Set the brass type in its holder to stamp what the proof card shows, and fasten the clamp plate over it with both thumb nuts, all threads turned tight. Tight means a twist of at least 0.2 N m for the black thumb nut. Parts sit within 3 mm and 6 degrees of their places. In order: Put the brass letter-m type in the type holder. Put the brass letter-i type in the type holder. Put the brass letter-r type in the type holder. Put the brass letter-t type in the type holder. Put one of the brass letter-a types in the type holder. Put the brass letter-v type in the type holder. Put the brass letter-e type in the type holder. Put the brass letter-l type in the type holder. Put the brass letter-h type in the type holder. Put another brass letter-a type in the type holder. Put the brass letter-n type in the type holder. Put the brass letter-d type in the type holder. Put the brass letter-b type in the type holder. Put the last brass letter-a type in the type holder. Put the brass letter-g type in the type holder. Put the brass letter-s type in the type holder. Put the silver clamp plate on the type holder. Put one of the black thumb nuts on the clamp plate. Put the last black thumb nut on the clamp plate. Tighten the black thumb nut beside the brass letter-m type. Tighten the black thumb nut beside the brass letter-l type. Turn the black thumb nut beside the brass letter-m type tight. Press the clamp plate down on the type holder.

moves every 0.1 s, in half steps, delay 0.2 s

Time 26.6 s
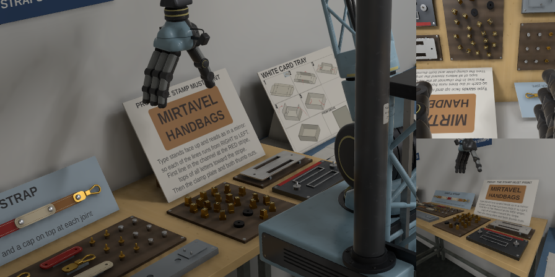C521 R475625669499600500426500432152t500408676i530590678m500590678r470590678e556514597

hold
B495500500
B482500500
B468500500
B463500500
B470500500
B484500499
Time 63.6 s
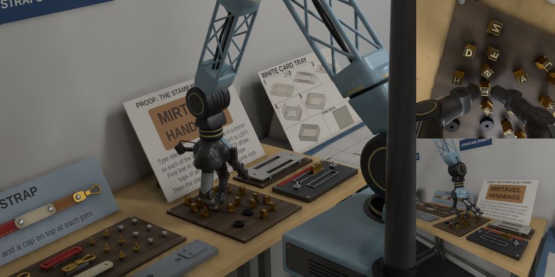C521 R492698655501600504542495591015t500479676i530622659m500518678r470624657e533532604

hold
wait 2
Rt500503500i500503497m500497500
Rt500505500m500495500
Rm500495500
Rt500505500i500503497m500495500
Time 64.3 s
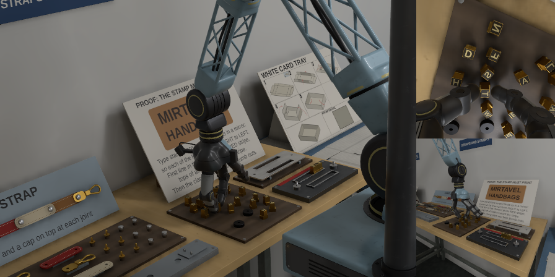C521 R492698655501600505542495591013t500481676i530622660m500517678r470625657e532532604

Rt500503499i500503498m500495498r500499501
Rt500507497i500499500m500488495r500494505
Rt500510495i500495504m500482491r500493506
Rt500510495i500492506m500483492r500492506
R500494500t500511495i500492506m500482492r500492506
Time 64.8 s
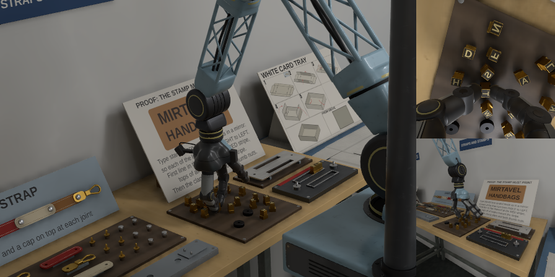C521 R492698655501600505542495591007t500484676i530620661m500514678r470620661e532532604

R501484498t500511496i500492506r500492506
R501468498i500492505r500492505
R502454501i500492505r500492505
R510456509500494500500i500492505r500492505
R528472519500484500500i500492505r500492505
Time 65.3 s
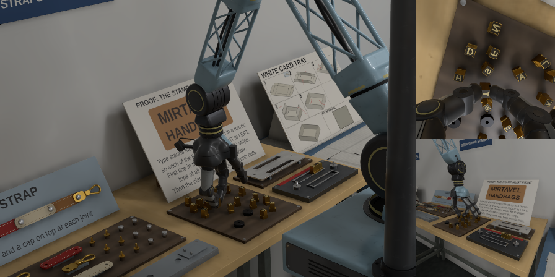C521 R492692655501600505542495591006t500484675i530607670m500513678r470608669e535529601

R547488533500472500500i500492504r500492504
R567498547500460500500
R579500555500454500500r500496502
R585502557500456500500i500497501r500496502
R585502557500458500500
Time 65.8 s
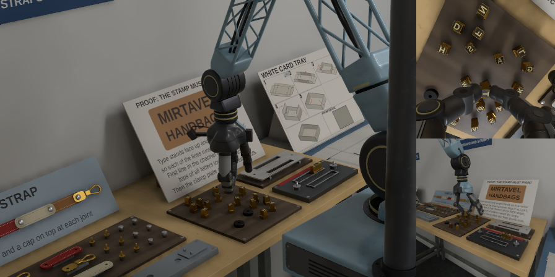C521 R504689663500600505519495598006t500484675i530597675m500513678r470598675e544527603

R583502556500460500500
R585502557501460498500
R585502557501460498500
R585502559500458500500e571510540
R587502559500458500500e578512540
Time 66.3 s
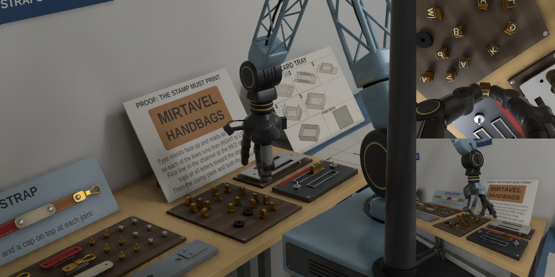C521 R529689680499600505476494597006t500484675i530595676m500513678r470595677e563527616

R588502560500456500500e576514538
R585502559500456500500
R581502558500454500500
R571502549500458500500
R550500534500470500500
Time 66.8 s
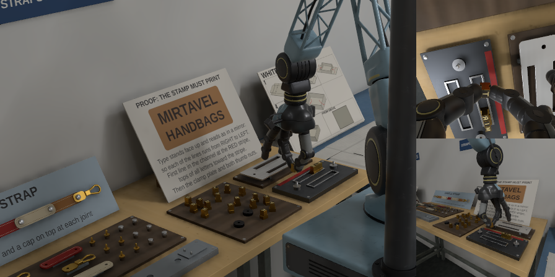C521 R551690696497600504439495579006t500484675i530595676m500513678r470595677e583531626

R528500519502482501500
R510500507
hold
hold
hold
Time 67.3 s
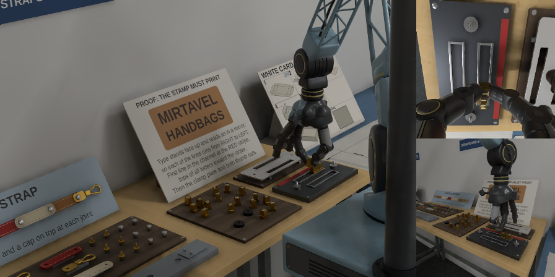C521 R559690701496600504427494569006t500484675i530595676m500513678r470594677e590533628

R501506498499500498500
R501512496499498498500
R499522498
R501526498
R500524500
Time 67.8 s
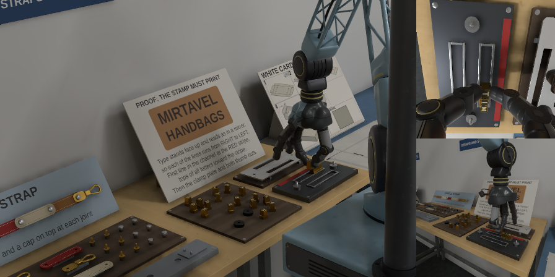C521 R559692701497600504427495568006t500484675i530595676m500513678r470594677e589534630

R500518500
R501510502
R503508503
hold
R504506501
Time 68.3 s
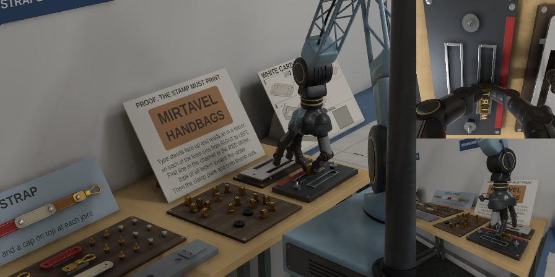C521 R559696701497600504427495568006t500485675i530595676m500514678r470594677e588536632

hold
hold
R502502501
R502496499
R502494501
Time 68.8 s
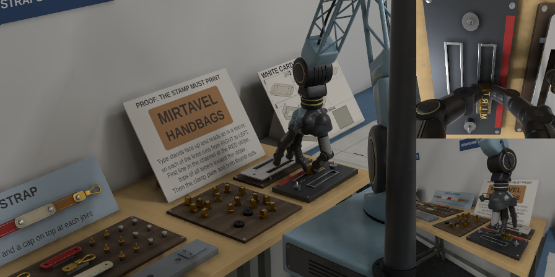C521 R559696701497600504427495568006t500485675i530595676m500514678r470594677e588536632

R502490501
R500492500
hold
hold
hold
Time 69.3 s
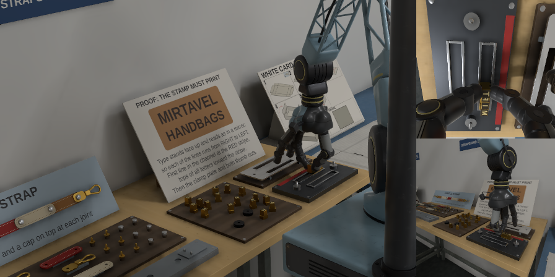C521 R559694701497600504427495568006t500484675i530595676m500514678r470594677e589535631

R498500499501504502500
R497500497501508504500
R497500497501506504500
R498502499
R500504500
R500506500
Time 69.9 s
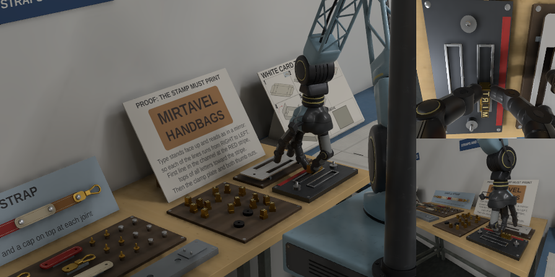C521 R559694701495600504430493571006t500484675i530595676m500514678r470594677e589535631

R500508500
R500508500
hold
R500502500
R501502502
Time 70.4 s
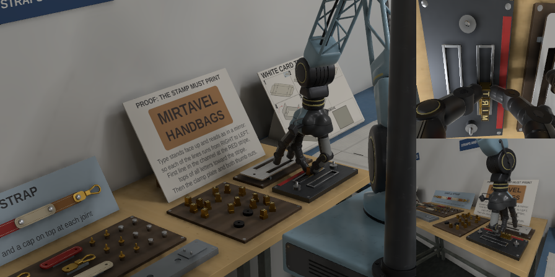C521 R559696701494600504430493571006t500484675i530595676m500514678r470594677e589536632

R503502503
hold
hold
hold
Rt500505498m500491496
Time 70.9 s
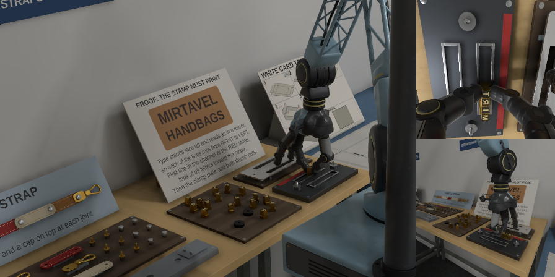C521 R559697701494600505430493571006t500484675i530595676m500514678r470594677e590536632

Rt500501500m500499500
Rt500499500m500501500
hold
Rt500499500m500500499
Rt500499500m500501500
Rt500495500i500502499m500505500r500502499
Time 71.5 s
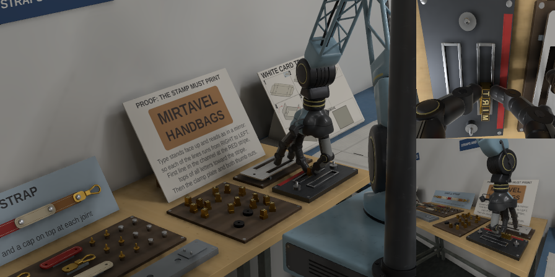C521 R559697701494600505430493571011t500482676i530595676m500516678r470594677e590536632

Rt500494500i500515492m500506500r500516491
Rt500496500i500517491m500504500r500520488
Ri500516490r500519488
R500496500i500515489r500514490
R500486500i500513490r500510492
R498474499500502500500r500507494
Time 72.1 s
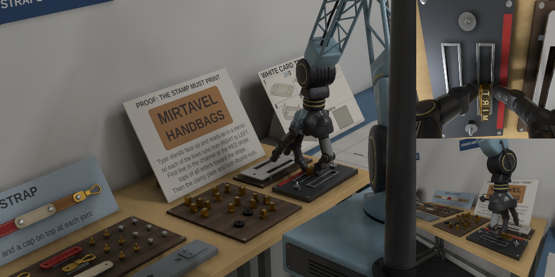C521 R559697701494600505430493571021t500477676i530613666m500521678r470615664e590536632

R496464499500506500500
R485468493500516500500
R471480485500534500500i500501499
R454492478501550498500r500501499
R445498475499560498500
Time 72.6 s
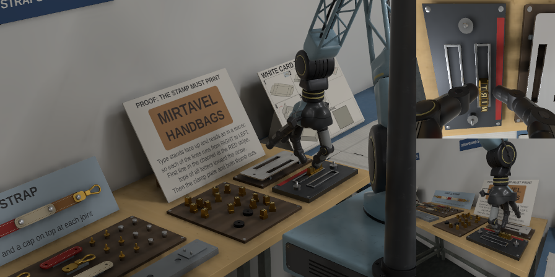C521 R557690700494600505436492577021t500477676i530624658m500521678r470624657e586532627

R440498471498564499500
R436500470500564500500
R435500468500562500500
R430500469498560499500
R432498469498560499500
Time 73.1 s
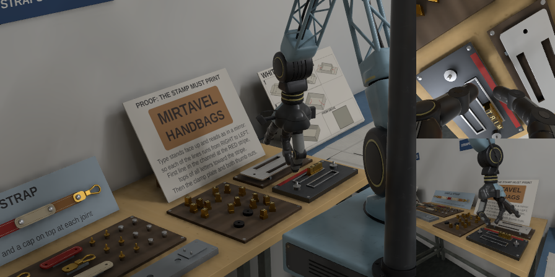C521 R542689693498600507487493599021t500477676i530624657m500521678r470624657e567530621

R430500469501562498500
R427500465501564498500e433502472
R425500465500564500500
R427500465500568500500
R423500464498570499500
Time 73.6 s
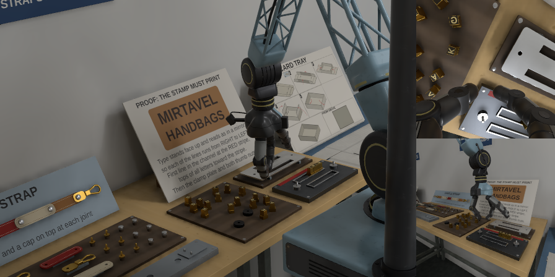C521 R523689684502600506544494589021t500477676i530624657m500521678r470624657e549530613

R419500463498572499500
R421500464500578500500
R423500464500580500500
R434508470500570500500
R450516479500554500500
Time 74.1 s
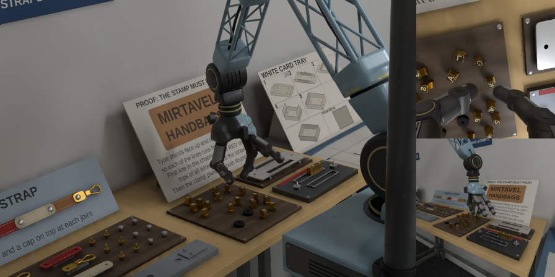C521 R502689674504600502591495541021t500477676i530624657m500521678r470625657e530533603

R472518488500532500500
R489516495500514500500
R498510499
hold
hold
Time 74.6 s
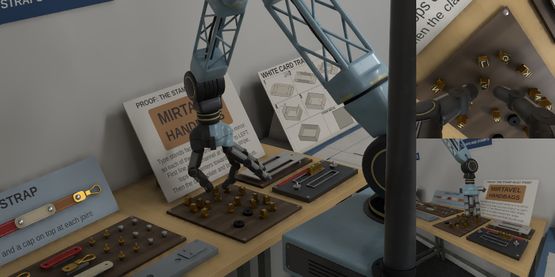C521 R493693670505600500600495506021t500477676i530624657m500521678r470625657e522537601

hold
R502504501
R502510501499502502500
R500518500
R500522500
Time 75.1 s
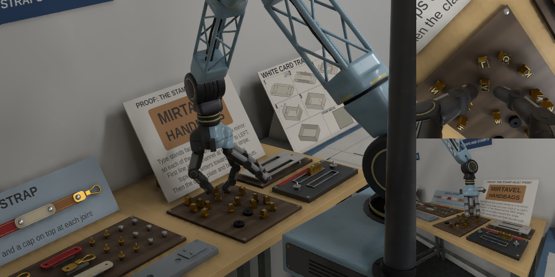C521 R493694670504600500600496506021t500477676i530624657m500521678r470625657e522537602

R500518500
R500512500
hold
hold
hold
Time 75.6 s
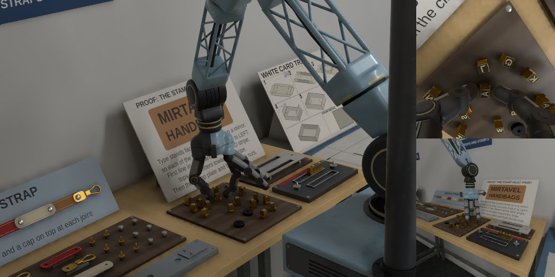C521 R493698670504600500600496506021t500477676i530624657m500521678r470625657e521539604

hold
Rt500503500m500497500
Rt500505500m500495500
Rt500505500m500495500
Rt500505500m500495500
Rt500505500m500495500
Rt500502500m500495500
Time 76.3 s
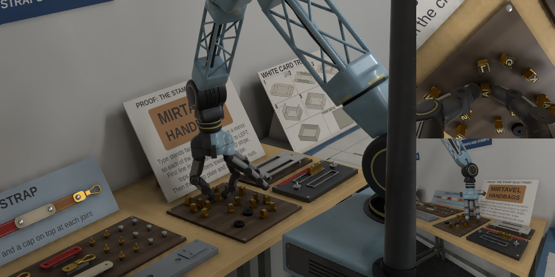C521 R493698670504600500600496506012t500481676i530624657m500517678r470625657e521539604

Rt500503498i500499501m500494497r500499502
Rt500507496i500493506m500488494r500496504
Rt500511495m500483492r500493506
Ri500492506m500484493r500493506
R500494500t500511496i500492506r500492506
R500486500i500492506r500492506
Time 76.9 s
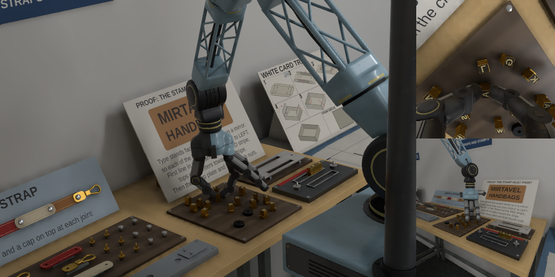C521 R493698670504600500600496506007t500484675i530619662m500514677r470620661e521539604

R501472498i500492505r500492506
R502456499i500492505r500492505
R510456503500504500500i500492505r500492505
R522470511501510498500i500492505r500493504
R542488521501518498500i500492504r500493504
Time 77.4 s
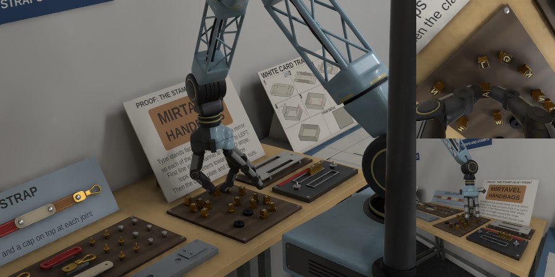C521 R493691670504600500600496506006t500484675i530606670m500514678r470607670e524535600

R564498530500526500500
R590500540500534500500i500496501r500495502e533496531
R611502548498540499500i500497501e537498536
R624502554500542500500r500497501
R629504558500542500500r500497501
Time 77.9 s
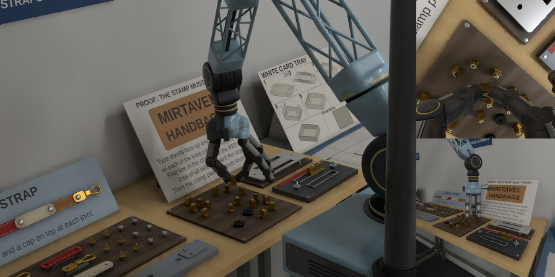C521 R509689677504600499598496483006t500484675i530596675m500514678r470598675e531534605

R628502555500542500500
R624502554500542500500
R611502548501540498500
R590502540501534498500
R566502530500526500500
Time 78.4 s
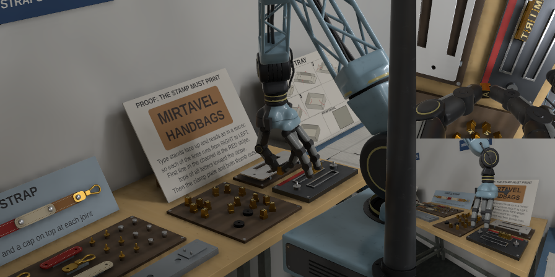C521 R543690692503600497584496446006t500484675i530595676m500514678r470595676e540536616

R544500520500518500500
R524500509501510498500
hold
hold
hold
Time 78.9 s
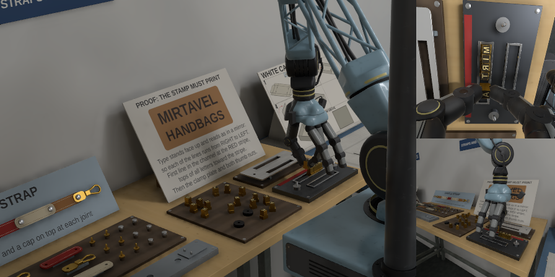C521 R556690698502600496573496432006t500484675i530595676m500514678r470595676e542538621

hold
R499506502502502501500
R499512502
R499522502
R499528502
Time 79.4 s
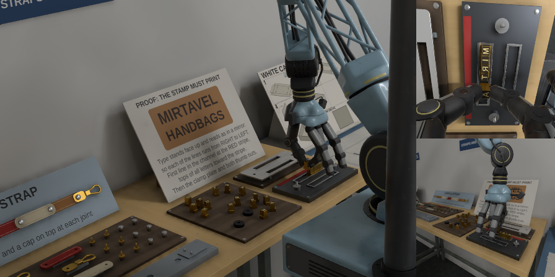C521 R556691698503600497572496431006t500484675i530595676m500514678r470595676e542538621

R500524500
R500516500
R502508501
R503504503
R503502503
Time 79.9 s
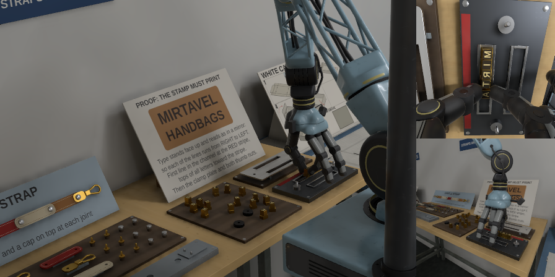C521 R556697698503600497573496431006t500484675i530595676m500514678r470595676e541541625

hold
R502500501500502500500
hold
hold
Rt500508497m500488495
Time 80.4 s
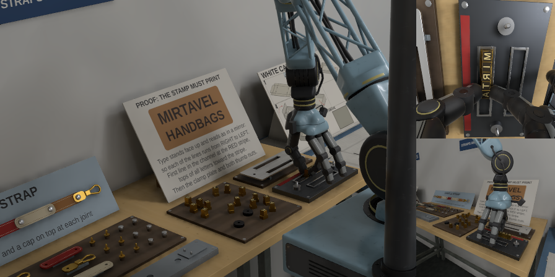C521 R556697699503600497572496431008t500484675i530595676m500515678r470595676e541541625

Rt500503499m500496498
Rt500499500m500501500
hold
Rt500499500
Rt500499500m500501500
Rt500497500m500503500
Rt500495500m500504500
Rt500496500
Ri500514493r500514493
R500498500i500520489m500501500r500517491
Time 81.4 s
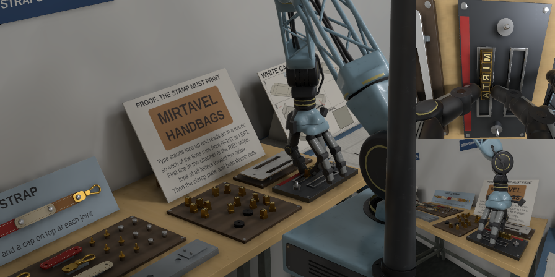C521 R557697699503600497572496431016t500479676i530595676m500519678r470595676e541541625

R500490500i500519488m500501500r500516490
R498480499i500515489r500516489
R499470498i500511492r500513490
R495464494500502500500i500507494r500509493
R483474480499506502500i500504497r500503497
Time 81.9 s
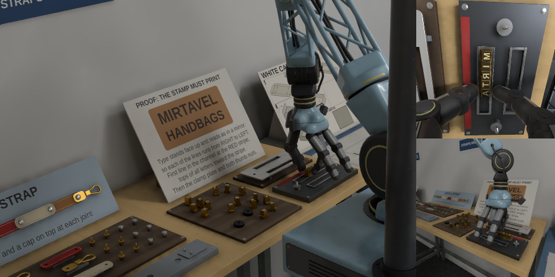C521 R556694699503600497572496431020t500478676i530619662m500520678r470619662e542539623

R469486464500512500500r500504496
R452496444498518499500
R436498428498524499500r500505496e473480450
R424500412498528499500r500503497
R419500402500528500500r500503497
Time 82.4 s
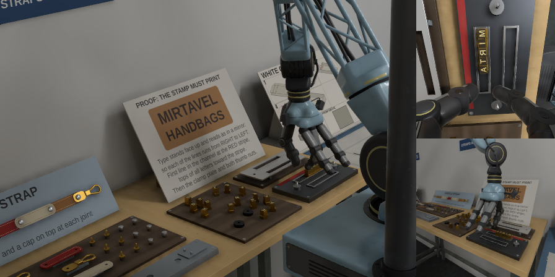C521 R548689689502600497564496423020t500478676i530625657m500520678r470621660e538534612

R420500405500526500500r500501499
R431500419498526499500
R449508441498520499500
R465516458498514499500
R480518475498508499500
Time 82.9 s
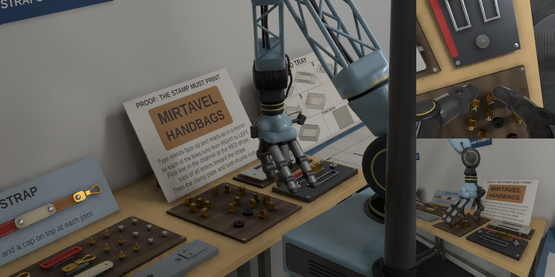C521 R529690666501600496543496410020t500477676i530625657m500520678r470625657e530530596

R491516489
hold
hold
R500500500
hold
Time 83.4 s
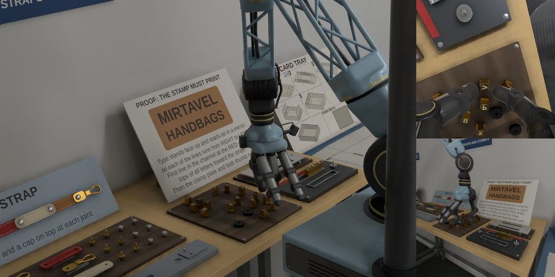C521 R525693661501600496538495408020t500477676i530625657m500520678r470625657e527531595

Rt500501500m500498500
Rt500502500m500497499r500499501
Rt500505498i500497502m500491497r500495504
Rt500501500i500500499m500499500r500499500
Rt500503499i500499501m500496499r500499501
R502504501t500499501i500502498m500504502r500503497
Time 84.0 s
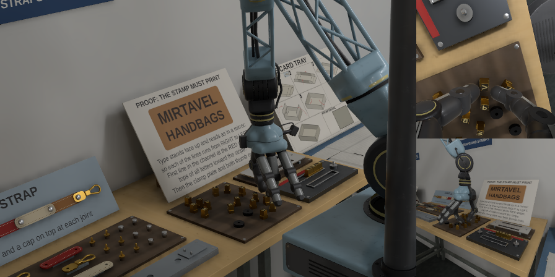C521 R525693661501600495538495408011t500480675i530622659m500515676r470621659e527531595

R502510501i500501499
R500518500
R500522500
R500520500
R500514500
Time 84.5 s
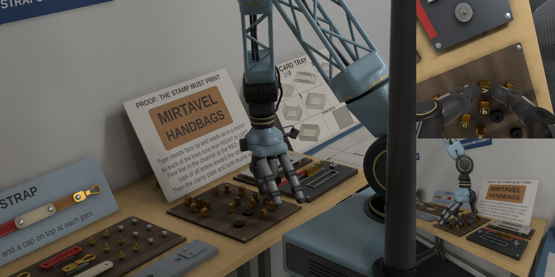C521 R525697661501600495538495408016t500480676i530624657m500518678r470624657e526533598

hold
hold
hold
Rt500503500m500496500
Rt500505500m500495500
Rm500494500
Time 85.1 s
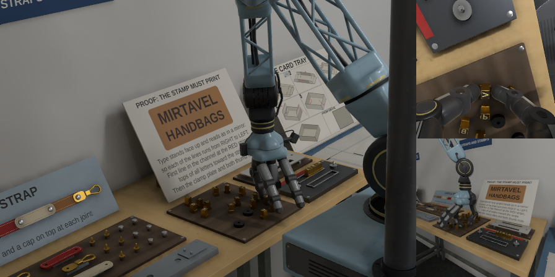C521 R525698661501600495538495408015t500480676i530624657m500518678r470624657e525534599

Rt500505500m500494500
Rt500502499i500499501m500495498r500500501
Rt500506497i500496504m500489495r500498502
Rt500510495i500493506m500483491r500493506
Rt500511495i500492506m500483492r500493506
